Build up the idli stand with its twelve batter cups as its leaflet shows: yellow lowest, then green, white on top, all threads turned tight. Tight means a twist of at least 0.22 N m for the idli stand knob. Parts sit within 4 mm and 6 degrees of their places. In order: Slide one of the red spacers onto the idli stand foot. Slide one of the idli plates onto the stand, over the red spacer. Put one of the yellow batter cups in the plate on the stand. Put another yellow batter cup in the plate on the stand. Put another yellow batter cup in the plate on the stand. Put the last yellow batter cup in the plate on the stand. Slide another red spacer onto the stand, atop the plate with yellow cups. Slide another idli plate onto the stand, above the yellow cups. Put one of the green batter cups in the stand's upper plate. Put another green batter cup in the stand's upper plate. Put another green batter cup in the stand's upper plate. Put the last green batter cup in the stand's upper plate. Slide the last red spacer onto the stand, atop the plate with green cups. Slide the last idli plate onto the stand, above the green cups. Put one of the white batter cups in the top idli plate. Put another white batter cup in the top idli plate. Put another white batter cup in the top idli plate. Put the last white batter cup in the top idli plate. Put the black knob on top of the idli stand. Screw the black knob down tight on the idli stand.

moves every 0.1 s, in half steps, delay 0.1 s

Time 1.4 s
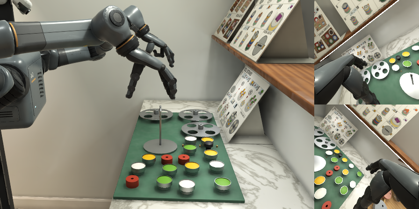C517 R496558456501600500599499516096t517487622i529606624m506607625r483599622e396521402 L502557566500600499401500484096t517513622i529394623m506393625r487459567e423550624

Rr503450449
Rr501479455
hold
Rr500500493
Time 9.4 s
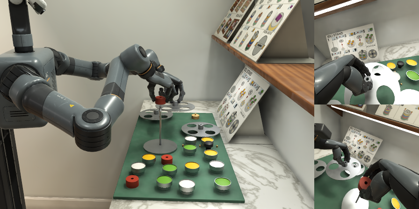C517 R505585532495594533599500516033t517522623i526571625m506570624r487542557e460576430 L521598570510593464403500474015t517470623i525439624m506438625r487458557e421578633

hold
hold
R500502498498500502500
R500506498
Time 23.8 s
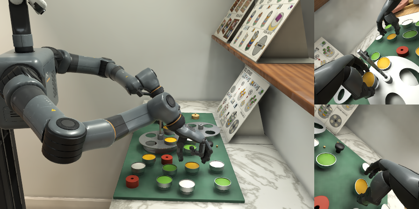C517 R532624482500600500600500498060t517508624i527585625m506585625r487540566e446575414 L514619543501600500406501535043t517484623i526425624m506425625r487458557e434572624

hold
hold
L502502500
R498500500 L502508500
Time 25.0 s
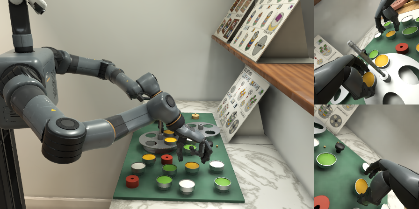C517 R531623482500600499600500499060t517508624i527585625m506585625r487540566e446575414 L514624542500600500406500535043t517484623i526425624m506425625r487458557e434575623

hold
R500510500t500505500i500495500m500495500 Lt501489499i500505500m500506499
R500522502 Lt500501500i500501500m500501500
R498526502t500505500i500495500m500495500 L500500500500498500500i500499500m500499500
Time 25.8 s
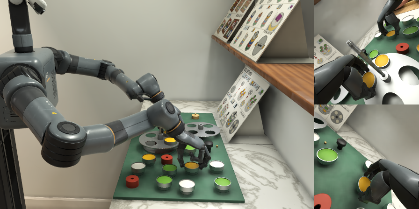C517 R531629482500600499600500499046t517514624i526577625m506577625r487540566e445578415 L514624542500600500406500534049t516487624i526422625m506422625r487458557e434575623

Rt500511498i500495499m500495498r500500498 L511436509500486500500t500504500i501494500r500501505
Rt501519497i499492498m500490497r500500497 L527424516500478500500r500501505
R500498500t501521496i499490498m500490497r500500497 L544422526500470500500r500501505
R500484500t502522496i499489498m500488497r500500497 L553426531500466500500r500501504
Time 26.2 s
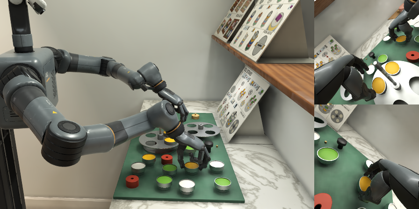C517 R531630482500600499600500499044t517516623i526576624m506576624r487540564e446578415 L518611545500600499402501522059t516491624i527416625m506415625r487459562e436570622

R498466502500502500500r500500497 L555428533502464500500r500500503
R488452514500516500500r500500497 L553428533502464500500
R474446528500528500500r500500497 L551430531500468500500r500500501e526458472
R460454544500532500500 L542442526500474498500
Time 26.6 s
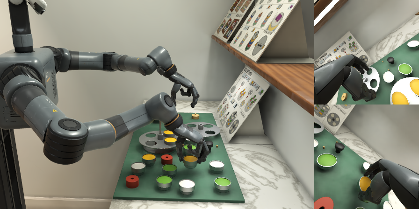C517 R530623484500600500600500491043t516516623i526575624m506576624r487540560e447576415 L530595552500600499400500495060t516492624i527416625m506415625r487460566e442563617

R451472555500534500500r500501498 L529460520502480498500
R446484560498536500500 L516480510
R446488560498536500500 L505492503500498500500
R444488562500534500500r500501499e535522562
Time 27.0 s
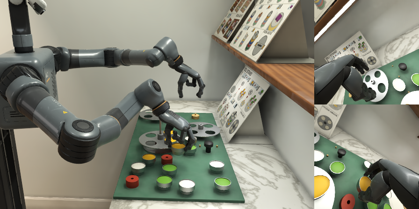C517 R519617496500600500594500465043t516516623i526575624m506576624r487541558e452580423 L536588556500600500401500484060t516492624i527416625m506415625r487460567e445558613

R444488562500534500500e536516568
R444490562500536502500e542494567
R444492564500534502500e555436561
R444492564498534500500e561390560
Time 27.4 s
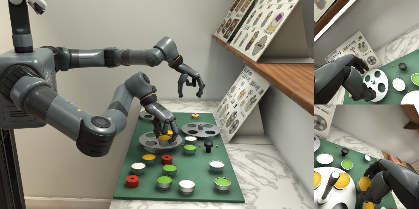C517 R507615509500600501581500442043t516516623i526575624m506576624r487542557e460582436 L536588556500600500401500484060t516492624i527416625m506415625r487460567e445558613

R447494556498534500500e552386567 L500500500
R454508547500530502500e533428564
R467522535500524502500e517470550
R480522519e509486533
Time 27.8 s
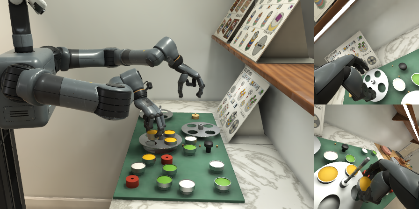C517 R497616521501600500566500425043t516516623i526575624m506576624r487542557e471563449 L536588556500600500401500484060t516492624i527416625m506415625r487460567e445558613

R495516505500504502500e504488514
R498508500e503490504
R500500500500500500500
hold
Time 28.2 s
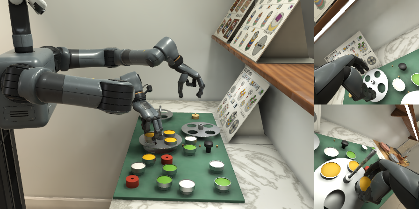C517 R495619523500600500563500422043t516516623i526575624m506576624r487542557e472560453 L536588555500600500401500484060t516492624i527416625m506415625r487460567e445558613

hold
hold
Rt504522496m500489498r500501499
L500502500
R498500500
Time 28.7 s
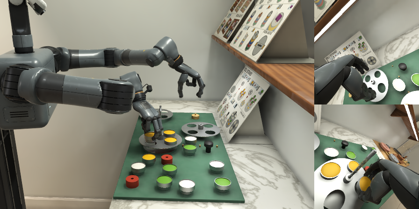C517 R496619523500600500563500422043t517516623i526575624m506576624r486542557e472560453 L536588556500600500401500484060t516492624i527416625m506415625r487460567e445558613

hold
hold
hold
R502504500502500502500
R502508498504500501500e499490494
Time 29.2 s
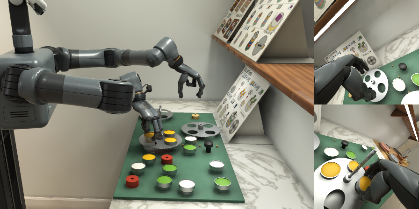C517 R495619523500600500563500422043t518516624i526575624m506576625r486543556e472560453 L536588556500600500401500484060t516492624i527416625m506415625r487460567e445558613

R502512498t501522496m500490497e499486496
R500514500e500488500
R498518500e503488504
R500518500e503486506
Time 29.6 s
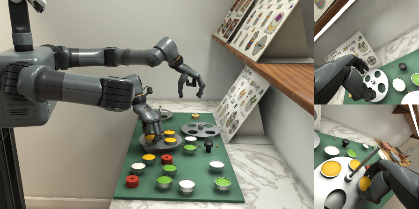C517 R496622523499600502563502422043t518516624i526575624m506576625r486543556e472558453 L536588556500600500401500484060t516492624i527416625m506415625r487460567e445557613

R500512500e500490502
R500504500e500488502
R498504498e503490504
hold
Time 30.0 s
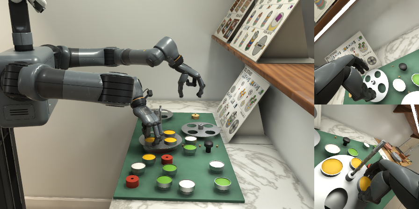C517 R496624522499600502563502422043t518516624i526575624m506576625r486543556e472555454 L536588556500600500401500484060t516492624i527416625m506415625r487460567e445557613

hold
hold
R502500500t501517497i499492499m500492498
R502500498500498500500t500506500i500497500m500497500
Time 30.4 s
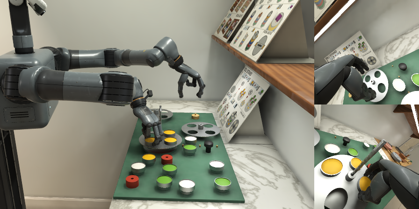C517 R496624522499600502563502422043t518516624i526575624m506576625r486543556e472555454 L536588556500600500401500484060t516492624i527416625m506415625r487460567e445558613

Rt500499500i500501500m500501500
Rt500499500i500501500m500501500
Rt500499500i500502500m500502500
R500494500t500498500i500502500m500502500
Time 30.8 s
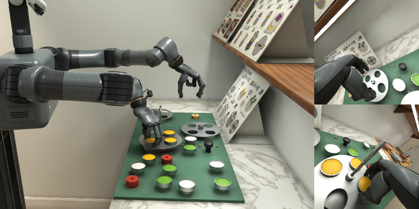C517 R496624522499600502564502423047t517513624i526577625m506577625r486543556e472555454 L536588556500600500401500484060t516492624i527416625m506415625r487460567e445558613

R503464494502500498500t500496500i500505500m500506500r500499502e498466486
R505432481505498495500r500499505e490436475
R509418462507496491500t500499500r500499505e481434448
R512418444509494489500i500502500r500499505
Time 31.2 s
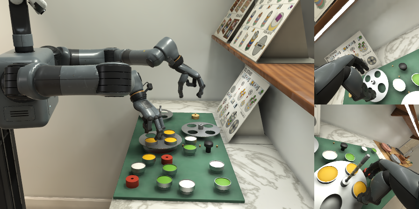C517 R497615520502600505565502424056t517510624i527581625m506583625r487542560e471547451 L536588556500600500401500484060t516492624i527416625m506415625r487460567e445558613

R520426427509492489500r500499505
R522444414509492491500r500499504 L497502494
R526456410510494488500r500499503 L481510468
R525464406510494488500 L465520440
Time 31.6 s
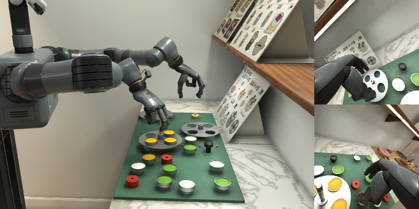C517 R502600503510599512569502428056t517510624i527583625m506583625r487541565e462539431 L535588555500600500401500484060t516492624i527416625m506415625r487460567e445558613

R527468401509492489500 L455526422
R527468401510492488500 L452526414
R527468403511494490500 L449528410e517512463
R525468408509494491500 L449528412e517508461
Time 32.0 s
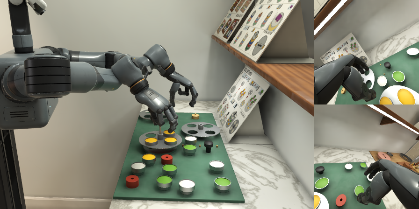C517 R508592482518596520573501432056t517510624i527583625m506583625r487540566e442536411 L525594537500600499401500484060t516492624i527416625m506415625r487460567e448561608

R520474425507494491500 L450530414
R513482448505496493500 L450532414500500500500
R508490473 L448534416
R503498492502500498500 L444540421
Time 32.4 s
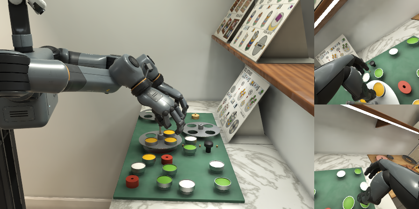C517 R511587467523594525576499435056t517511624i527583625m506583625r487540566e424533402 L514600518500600500401500483060t516492624i527416625m506415625r487460567e451564599

L442546429
L439554438e503524463
L436562448e500528468
L440566458e496532472
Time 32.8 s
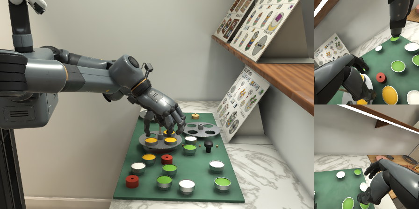C517 R512587467523594526576499435056t517510624i527583625m506583625r487540566e422533402 L501611503500600499401500483060t516492624i527416625m506415625r487460567e453570589

L458562474e496528482
L480550487
L494528497
L498508500
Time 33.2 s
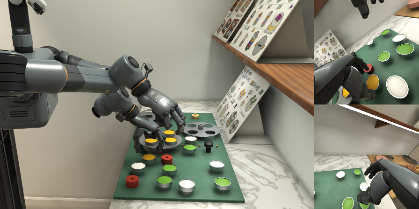C517 R512587467523594526576499435056t517510624i527583625m506583625r487540566e422533402 L493623497500600499401500484060t516492624i527416625m506415625r487460567e452576584

hold
hold
L502510500t500497500i500503500m500503500
L502522500t500495500i500505500m500505500
L500526500t500495500m500505500
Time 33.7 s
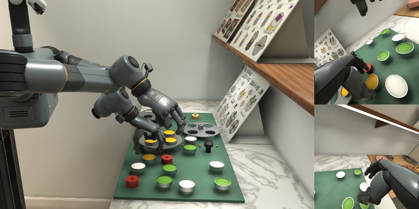C517 R511587467523594526576499435056t517510624i527583625m506583625r487540566e422533402 L493624498500600499401500484059t516491624i527416625m506416625r487460567e452577584

L500524500t500495500i500505500m500505500
L500518500t500496500i500505500m500505500
L500512500t500496500i500505500m500506500
Li500501500m500502500
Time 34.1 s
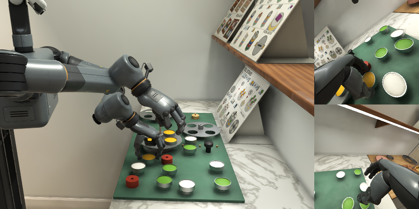C517 R512587467523594526576499435056t517510624i527583625m506583625r487540566e422533402 L493629497500600499401500484047t516486624i526422625m506422625r487460567e451579584

Lt501489498i500504499m500504498r500500498
Lt502480497i499508499m500507498r500500497
L500498502t502479496i499510498m500509497r500500497
L500484502t502478496i499512498m500511497r500500497
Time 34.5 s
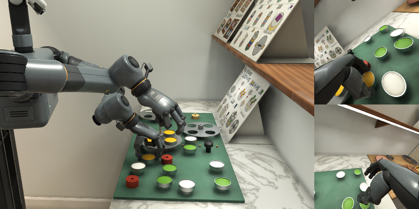C517 R511587467523594526576499435056t517510624i527583625m506583625r487540566e422533402 L493630497500600499401500484044t517484623i526423625m506423624r487460565e451579584

L499466504500496500500m500512497r500500497
R500498500 L491446519500486500500r500500497
L481436539500476500500r500500497e503482518
L472438560500468500500e500482530
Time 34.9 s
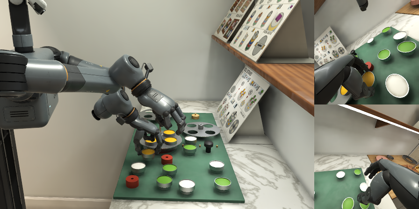C517 R512587467523594526576499435056t517510624i527583625m506583625r487540566e422533402 L493625498500600499402500481044t516484623i526424624m506424624r487460561e451578585

L466446577500466500500r500499498e500466546
L466452586502466500500e502440556
L472456587502466500500e500422557
L485468591502466502500r500499498e492418560
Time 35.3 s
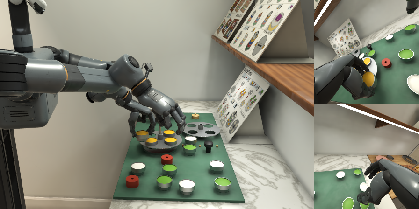C517 R512587467523594526576499435056t517510624i527583625m506583625r487540566e422533402 L486611515501600498410500456043t516484623i526424624m506424624r487459558e451570595

L503484592502466502500e486420557
Re500498500 L530510585500466502500e484428543
L550532572500466502500e489442524
L547544550500472502500e497476506
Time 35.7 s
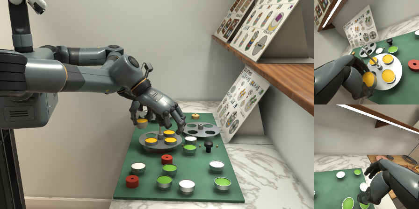C517 R511587467523594526576499435056t517510624i527583625m506583625r487540566e422533402 L487608534501600499424500435043t516484623i526424624m506424624r487458556e449553607

L530546528500480500500e502508498
L514536512502490500500
L503520504
L500506502
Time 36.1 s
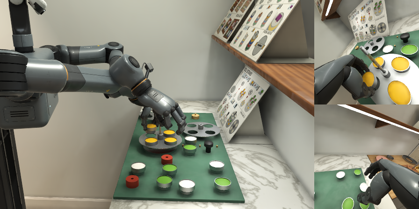C517 R512587467523594526576499435056t517510624i527583625m506583625r487540566e422533402 L494618541500600499435499424043t516484623i526424624m506424624r487458556e448552607

hold
hold
hold
L498504500496500501500
L498508500494500501500
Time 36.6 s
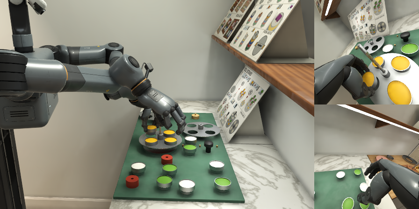C517 R512587467523594526576499435056t517510624i527583625m506583625r487540566e422533402 L494619541500600500435500424043t516484623i526424624m506424624r487458556e449552607

L500512500496500501500
L500516500
L500518500
L500516500
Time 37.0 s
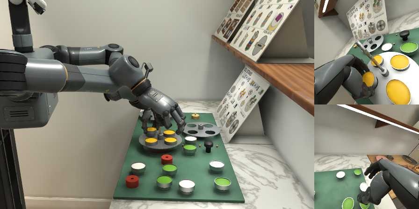C517 R512587467523594526576499435056t517510624i527583625m506583625r487540566e422533402 L494621541500600497435497424043t516484623i526424624m506424624r487458556e448554608

L500512500
L500508500
hold
hold
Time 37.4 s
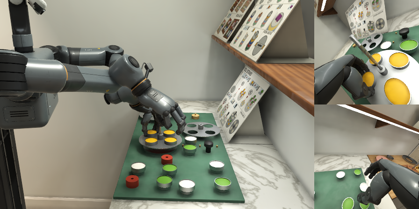C517 R512587467523594526576499435056t517510624i527583625m506583625r487540566e422533402 L494624541500600497435497424043t516484623i526424624m506424624r487458556e448556608

L498500500
hold
Rt500502500i500498500m500497500 Lt501484498i499508499m500508499r500499500
Rt500505500 Lt500494500i500503500m500503500
Rt500502500i500498500 Lt500501500i500499500m500499500r500501500
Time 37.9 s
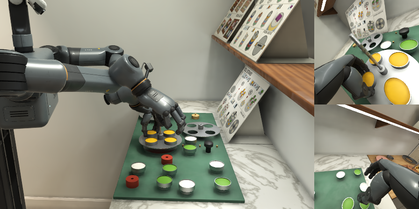C517 R512587467523594526576499435054t517511624i527582625m506582625r487540566e422533402 L494624541500600497435497424044t516484623i526424625m506424625r486458556e448556608

Rt500505499i500497500m500497499 L500500500500502500500t500501500i500499500r500501500
R501504504t499499500i500499500m500500499 Lt500501500i500498500m500498500
R500524528500496500500m500501500 Lt500502500i500498500m500498500
R498546555500492500500 L500494500t500504500i500495500m500495500r500500502
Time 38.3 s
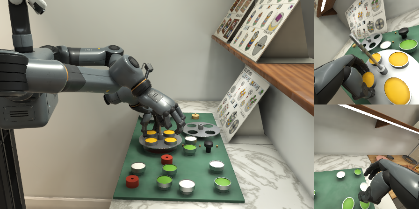C517 R512588468523594526576499435049t517514624i527580625m506580624r487540566e423533402 L494624541500600497434498425049t516487624i526422625m506422625r487458556e448556608

R496562571500490500500t500499500 L502466502498506498500t501503500r500501505
R497568577500490500500 L507438507495514497500r500500506e486464526
R495568579500488500500 L529436518493522493500r500501506e477460538
R495570577500488500500 L553452531491530491500r500501505e468470547
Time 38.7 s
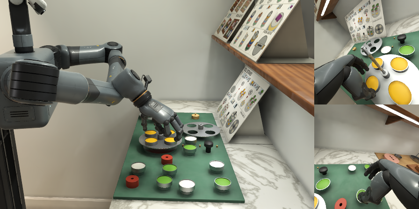C517 R511602484521594527581499441051t517513624i527580625m506581625r487540566e436539406 L496615542502600495429497430056t517490624i527417625m506417625r487459562e447552611

R494574574502488500500 L571474543491534491500e465486549
R497576563502490500500 L581494547491534491500r500500502e466498545
R498566541500494500500 L585504547489534491500
R499552518500496500500 L585508547487534494500
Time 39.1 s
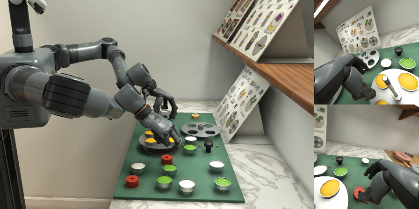C517 R510616497519594529585500447051t517513624i527580625m506581625r487540566e450548414 L510611550506599488415499447056t517490624i527417625m506417625r487460566e440548621

R499528504 L583508547487534494500
L583510547487534492500e486510516
L586510549487534494500
L586512549485532496500
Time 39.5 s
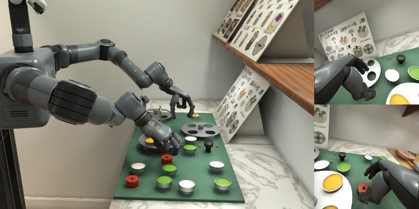C517 R510623500518594529586500449051t517513624i527580625m506581625r487540566e452553416 L530613561505597477403499474056t517490624i527417625m506417625r487460566e436550625

L585516547485532496500
L581518543487532496500
L557526530490522497500
L532534516494512497500
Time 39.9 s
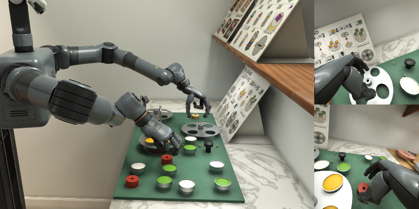C517 R510623500518594529586500449051t517513624i527580625m506581625r487540566e452553416 L548616570500595467400500498056t517490624i527417625m506417625r487460566e440553621

L513526506
R498500500 L502508502
hold
hold
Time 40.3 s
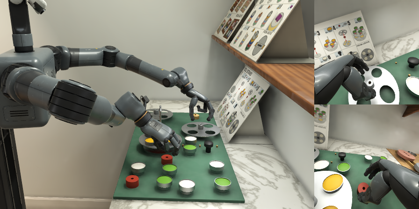C517 R510623500518594529586500449051t517513624i527580625m506581625r487540566e452553416 L550620571500594466400501501056t517490624i527417625m506417625r487460566e442557618

R500514500t500503500i500497500m500497500 L500514500t500497500i500503500m500503500e505496495
R498530500t500505500i500495500m500495500 L500526500t500495500i500505500m500505500e507502493
R500536500t500505500m500495500 L502528500t500495500m500505500e505512493
R500536498t500505500i500495500m500495500 L500526500t500496500i500505500m500505500e503514495
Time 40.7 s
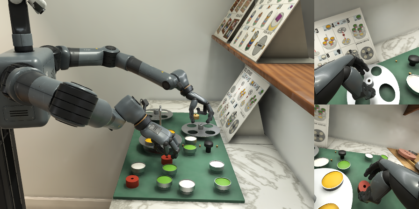C517 R510627500518594529586500449044t517516624i526576625m506577625r487540566e453554417 L550624571500594466400500501049t517487624i526421625m506421625r487460566e442557618

R498526500t500504500i500495500m500495500 L500522502t500496500i500505500m500505500e503512495
R498516500t500504500i500495500m500495500 L498514500t500496500i500505500m500505500e504508497
R498510500t500504500i500495500m500495500 L498506500t500496500i500505500m500505500e502506500
Rt501507498i500497499m500497499r500500499 Lt500496500i500505500m500505500
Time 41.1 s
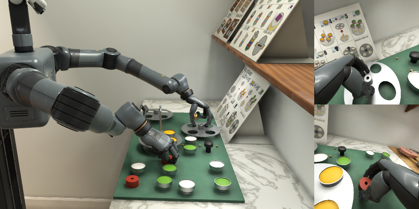C517 R510632500518594529586499449036t517519624i526572625m506572625r487540566e454557418 L550628571500594466400500501039t517482624i526427625m506427625r487460566e443560617

Rt501515497i500494499m500495498r500500497 Lt500496500i500505500m500505500
R500500500t502522495i499491498m500492497 Lt500495500i500505500m500505500
R500486500t501520495m500491497r500500497 Lt500495500i500505500m500505500
R500466500500496500500t502521495i499489498m500489497r500500497e495476495 Lt500495500i500505500m500505500e500498500
